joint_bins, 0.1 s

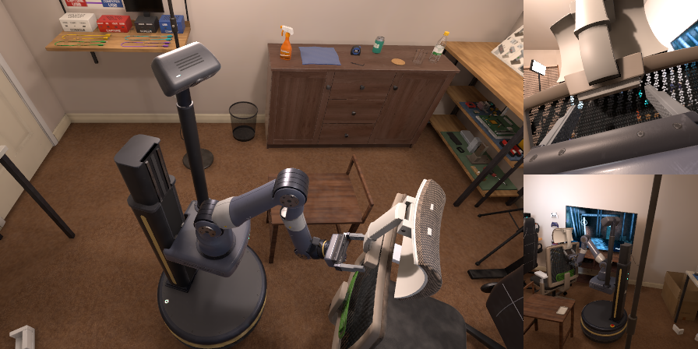R joints -4 52 108 12 -104 -5, 599 -4 936, 82 -14 55, -16 -99 0, 110. Torso joints 334. Base. Camera 369 -525 1783, -16 65 -74, 96 27 4

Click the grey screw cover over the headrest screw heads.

124 124 142 133 125 130 255 128 128 128 128
